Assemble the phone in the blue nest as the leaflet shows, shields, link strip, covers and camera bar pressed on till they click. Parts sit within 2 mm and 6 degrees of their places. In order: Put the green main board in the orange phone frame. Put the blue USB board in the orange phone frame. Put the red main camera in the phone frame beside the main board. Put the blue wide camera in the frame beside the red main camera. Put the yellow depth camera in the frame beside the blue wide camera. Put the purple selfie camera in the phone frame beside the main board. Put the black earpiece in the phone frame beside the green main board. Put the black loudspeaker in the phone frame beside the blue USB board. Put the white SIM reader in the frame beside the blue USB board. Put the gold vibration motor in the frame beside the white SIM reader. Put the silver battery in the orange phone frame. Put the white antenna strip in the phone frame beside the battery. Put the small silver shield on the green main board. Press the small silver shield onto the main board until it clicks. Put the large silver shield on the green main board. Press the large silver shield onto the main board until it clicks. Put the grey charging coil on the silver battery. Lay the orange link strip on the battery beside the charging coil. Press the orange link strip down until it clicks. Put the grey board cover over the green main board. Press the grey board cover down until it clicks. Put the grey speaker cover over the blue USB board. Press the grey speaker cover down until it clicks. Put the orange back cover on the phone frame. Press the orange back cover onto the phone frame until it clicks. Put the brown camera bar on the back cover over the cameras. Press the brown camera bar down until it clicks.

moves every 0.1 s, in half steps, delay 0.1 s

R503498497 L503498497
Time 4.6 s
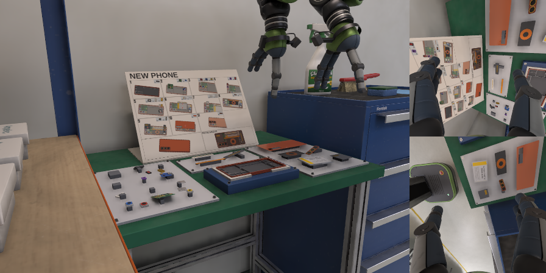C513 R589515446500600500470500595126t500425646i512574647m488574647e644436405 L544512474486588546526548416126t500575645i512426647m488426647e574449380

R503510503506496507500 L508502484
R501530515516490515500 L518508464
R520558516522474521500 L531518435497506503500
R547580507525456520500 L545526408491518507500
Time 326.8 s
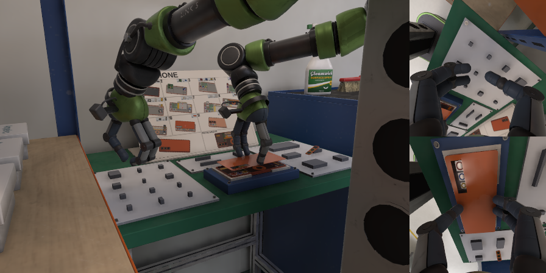C513 R529555426501600503454498589053t500465645i512535646m488535647e595473407 L463548391500600500416500554022t500520630i512481631m488481631e534464322

hold
hold
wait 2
R500504500
R502508501
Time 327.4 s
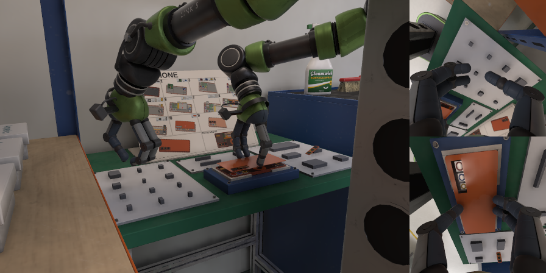C513 R529556426501600502454498589053t500465645i512535646m488535647e595473407 L463548391500600500416500554022t500520630i512481631m488481631e534464322

R502510501
R502510501
R500508500
R500506500
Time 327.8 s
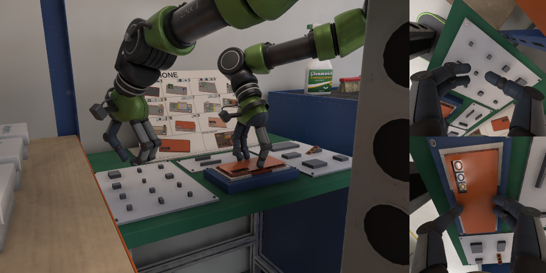C513 R529558426501600502454498589053t500465645i512535646m488535647e595473407 L463548391500600500416500554022t500520630i512481631m488481631e534464322

hold
hold
R501500498
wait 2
Rt500502500i500497500m500498500
Rt500499500i500501500m500501500
Rt500496500i500503500m500503500
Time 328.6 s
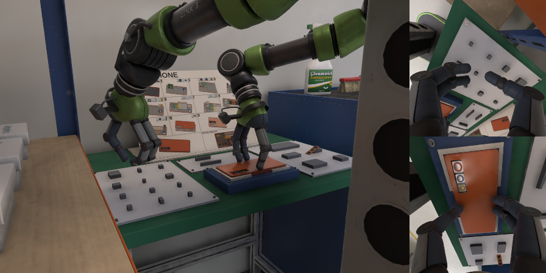C513 R529559426501600502454498589053t500465645i512535646m488535647e594473407 L463548391500600500416500554022t500520630i512481631m488481631e534464322

Rt500495500i500505500m500504500
Rt500495500m500504500
Rt500495500
Rt500498500i500501500
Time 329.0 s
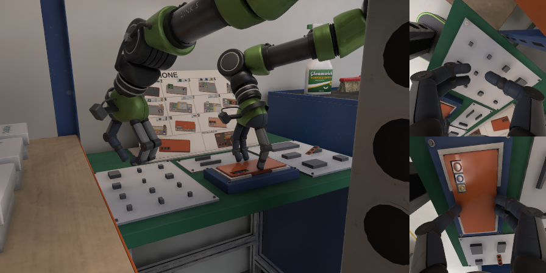C513 R529559426501600502454498589060t500461645i512538646m488538647e594473407 L463548391500600500416500554022t500520630i512481631m488481631e534464322

hold
R502498501
R502494501t500501500
R502486501
R501478498
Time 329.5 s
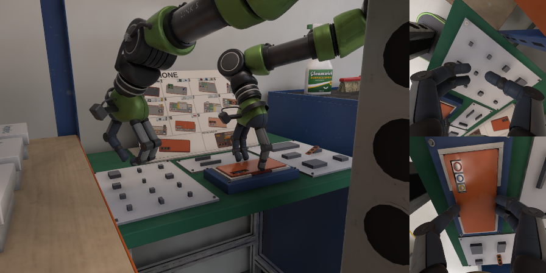C513 R529558426501600502454498589063t500459645i512539646m488539647e594473407 L463548391500600500416500554022t500520630i512481631m488481631e534464322

R501474498
R501474498
R503478499
R503484499
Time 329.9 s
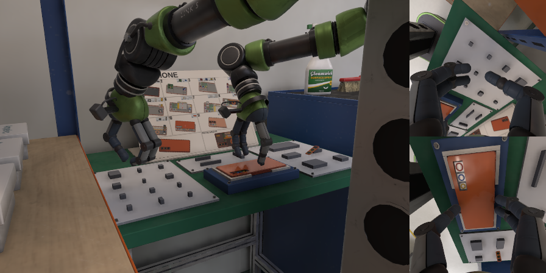C513 R529555426501600502454498589062t500460645i512539646m488539647e595473407 L463548391500600500416500554022t500520630i512481631m488481631e534464322

hold
hold
R500498500
R500498500
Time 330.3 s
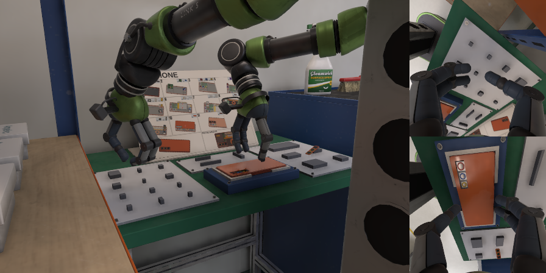C513 R529553426501600502454498589062t500460645i512539646m488539647e596473407 L463548391500600500416500554022t500520630i512481631m488481631e534464322

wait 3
R493502512505500504500
R488506526510500508500
R486508531513500511500
R487508529515500512500
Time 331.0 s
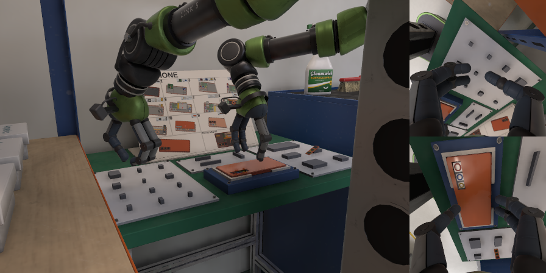C513 R528553428499600504454496589062t500460645i512539646m488539647e596473407 L463548391500600500416500554022t500520630i512481631m488481631e534464322

R488508527514500509500
R486508525
R490512520505500504500
R494516511
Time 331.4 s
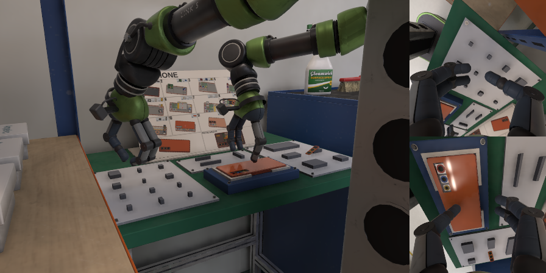C513 R526555433494599512454487588062t500460645i512539646m488539647e596473407 L463548391500600500416500554022t500520630i512481631m488481631e534464322

R499516502
R500512500
R503508499
hold
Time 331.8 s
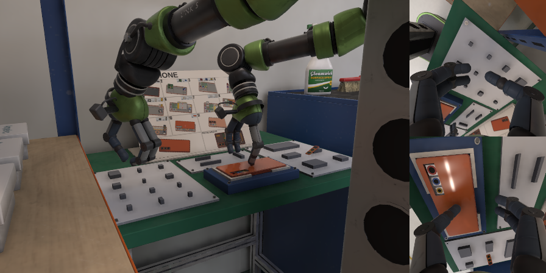C513 R525557434493599512455486588062t500460645i512539646m488539647e595473408 L463548391500600500416500554022t500520630i512481631m488481631e534464322

R502504501t500500501
R499504502t500499501
hold
R499504502502500501500
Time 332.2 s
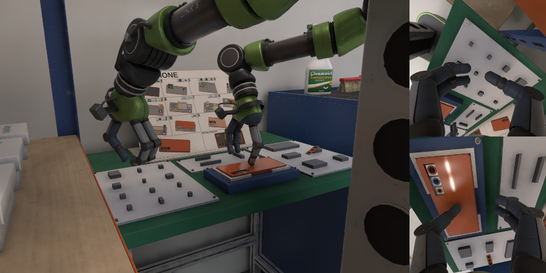C513 R525557434493599512454486588062t500460645i512539646m488539647e594473408 L463548391500600500416500554022t500520630i512481631m488481631e534464322

R502510501
R502518501
R502524501
R502530501
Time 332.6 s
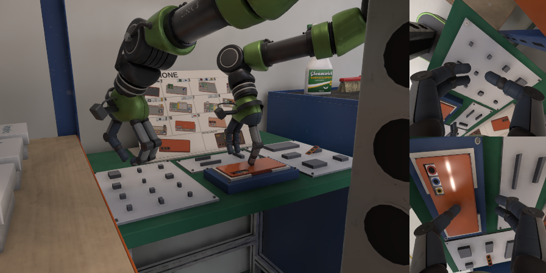C513 R524557434494599511454487588062t500460645i512539646m488539647e594473408 L463548391500600500416500554022t500520630i512481631m488481631e534464322

hold
Rt500498502
R501516503
R501504503
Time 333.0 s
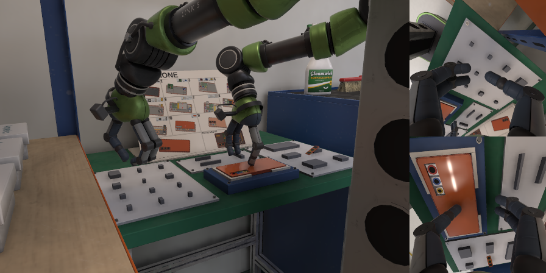C513 R525558434495599510454489588060t500461644i512539646m488539647e592472409 L464548391500600500416500554022t500520630i512481631m488481631e534464323

R501494503t500497503
R502486501
R503478499
R503470497t500499500
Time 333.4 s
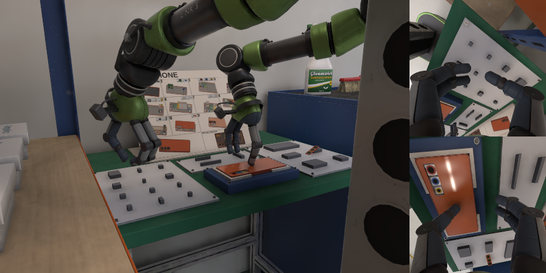C513 R524557435494599511454487588063t500459647i512539646m488539647e594473408 L463548391500600500416500554022t500520630i512481631m488481631e534464322

R501468498t500501499
R501474498t500501498
R501484498t500501499
hold
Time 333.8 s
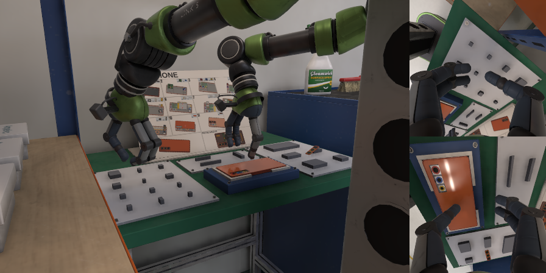C513 R524552435493599513454486588063t500459646i512539646m488539647e596473407 L463548391500600500416500554022t500520630i512481631m488481631e534464322

hold
hold
R521504512500498500500t500504500i500496500m500496500
R541508526500494500500t500512500i500488500m500489500
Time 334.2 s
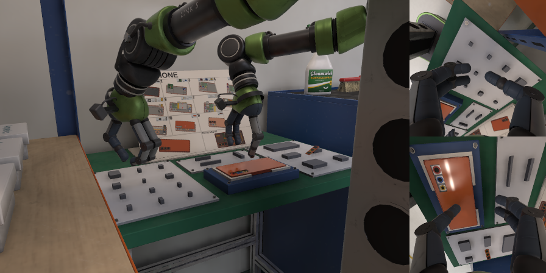C513 R524551434493599513454486588062t500459646i512539646m488539647e596473407 L463548391500600500416500554022t500520630i512481631m488481631e534464322

R569508543503476499500t500508498i500494499m500493499
R587506554506454500500t500502500i500498500m500498500
R593504554511430500500t500502500i500499500m500499500
R587500552511416498500t500514497i500489498m500490498
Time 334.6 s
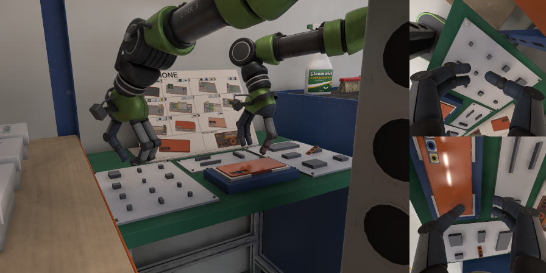C513 R535553442491599513441484579048t500467645i512532646m488532646e600473405 L463548391500600500416500554022t500520630i512481631m488481631e534464322

R579498545510408491500t500503500i500497500m500497500
R572498542506406483500t500506499i500496500m500495500
R564500541500406478500t500496501i500501501m500501501
R560502540493408474500t500498501
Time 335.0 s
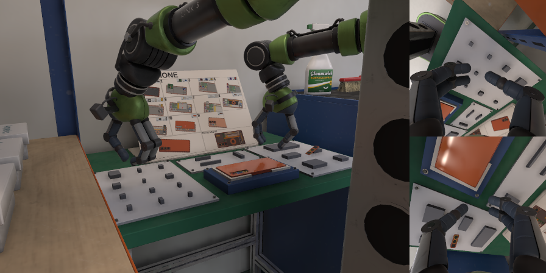C513 R547553448488598512413483546036t500474645i512527646m488527646e606473402 L464548391500600500416500554022t500520630i512481631m488481631e534464322

R560502540490408475500
R560500540491406479500
R564500541491404484500
R569500543493404489500
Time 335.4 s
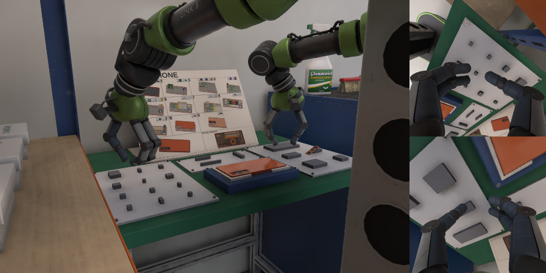C513 R558553456497600502401497489038t500472645i512527646m488527646e606473401 L463548391500600500416500554022t500520630i512481631m488481631e534464322

R580500549494404493500
R590500555493408495500
R597498560497426497500
R597498560499448497500
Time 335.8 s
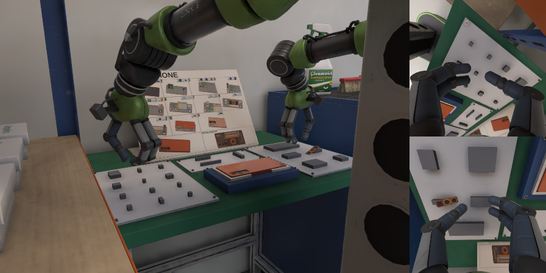C513 R571553464501600496420498441038t500472646i512527646m488527646e611473395 L463548391500600500416500554022t500520630i512481631m488481631e534464322

R583498552501472498500
R564500541
R540504526
R521510512
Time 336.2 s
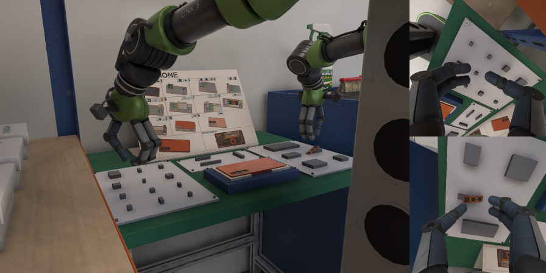C513 R584553472502600495431498428038t500472646i512527646m488527646e611472390 L464548391500600500416500554022t500520630i512481631m488481631e534464322

R507510503
R502508501
hold
R500502500
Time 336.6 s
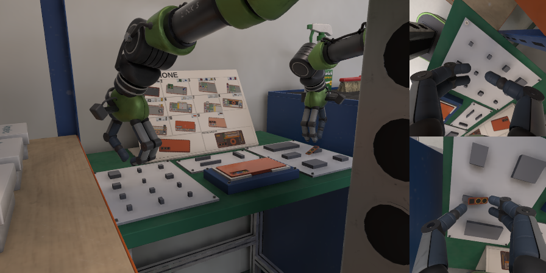C513 R585555473502600496431498428038t500472646i512527646m488527646e611472390 L463548391500600500416500554022t500520630i512481631m488481631e534464322

R501502498
hold
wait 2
R499516497
R497534497499498502500
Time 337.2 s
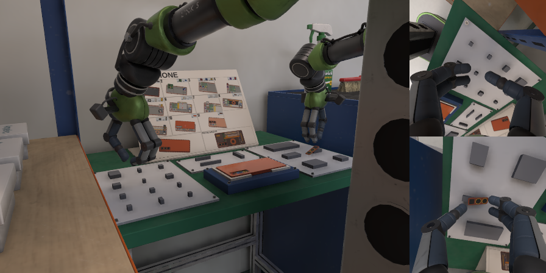C513 R585555473502600496431499428038t500472646i512527646m488527646e611472390 L463548391500600500416500554022t500520630i512481631m488481631e534464322

R496540499
R498536499
R501526498
R501516498
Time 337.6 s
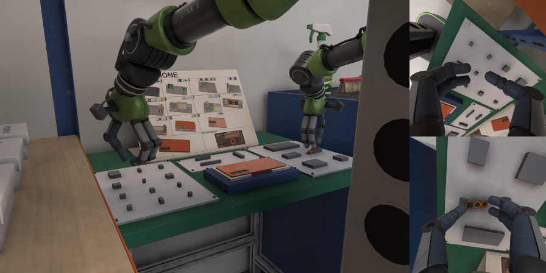C513 R585561472502600495431498427038t500472646i512527646m488527646e610473392 L463548391500600500416500554022t500520630i512481631m488481631e534464322

R501510498
hold
hold
Rt500499500
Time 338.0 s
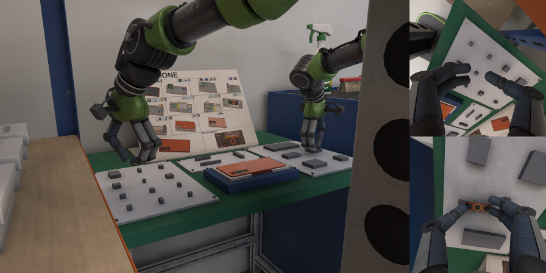C513 R585563472502600496431498427038t500472645i512527646m488527646e610473392 L463548391500600500416500554022t500520630i512481631m488481631e534464322

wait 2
Rt500504500i500496500m500496500
R500502500
Ri500496500m500495500
Rt500504500i500496500m500501500
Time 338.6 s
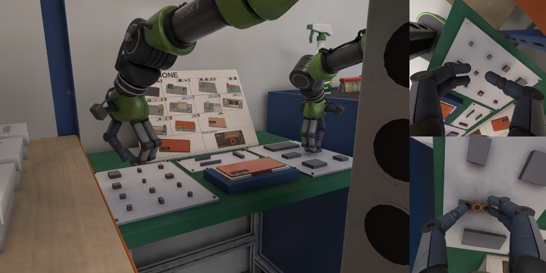C513 R585563473502600496431498427036t500473645i512525646m488526646e610473392 L463548391500600500416500554022t500520630i512481631m488481631e534464322

R501502498t500500501i500501500m500499500
Rt500503499i500499500m500496499
R501498498t500504499i500498500m500495499
R501494498
R501486498
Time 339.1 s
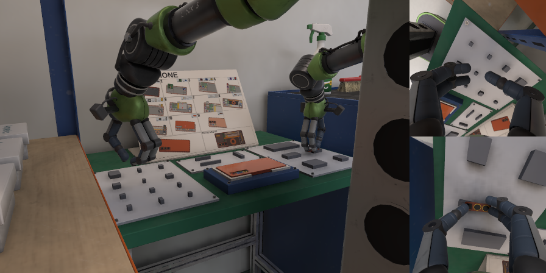C513 R585563473502600496431498427032t500475645i512522646m488526647e610473392 L463548391500600500416500554022t500520630i512481631m488481631e534464322

R500476500
R500470500
R500466500
R501470498
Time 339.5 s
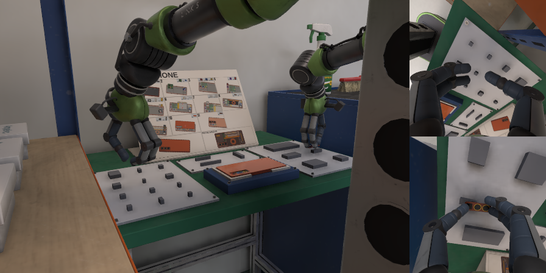C513 R585559473501600496431498427031t500475645i512520646m488527647e610472391 L463548391500600500416500554022t500520630i512481631m488481631e534464322

R501478498
R501486498
hold
hold
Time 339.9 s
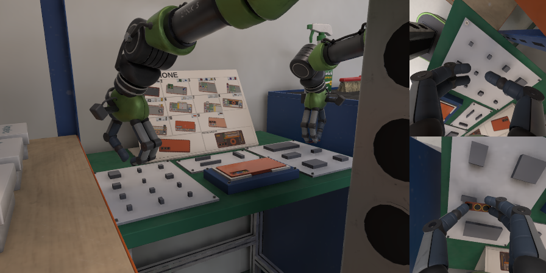C513 R585555473501600496431498427031t500475645i512520646m488527647e611472390 L463548391500600500416500554022t500520630i512481631m488481631e534464322

hold
R483492483
R463484467
R436482442500502500500
R416484422
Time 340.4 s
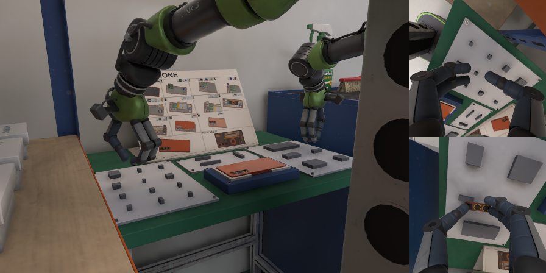C513 R583554471502600496431498427031t500475645i512520646m488527647e612472389 L463548391500600500416500554022t500520630i512481631m488481631e534464322

R397490404498504499500
R386494393498506499500
R379498389496508499500
R378500386496510499500
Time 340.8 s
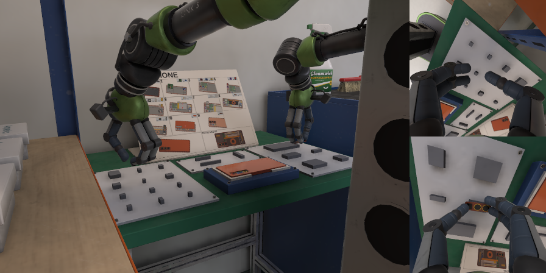C513 R567552457502600496430499429031t500475645i512520646m488527647e616472392 L464548391500600500416500554022t500520630i512481631m488481631e534464322

R376500385496510499500
R376500385496510500500
R376500385496508500500
R378500386496506500500
